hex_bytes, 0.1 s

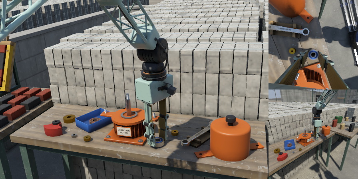R 47 565 1011, 0 100 0, -73 0 -68, 50. Camera 1402, -2 34 94, 100 7 0

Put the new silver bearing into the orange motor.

7FE7FA6E88047FF7C7C48
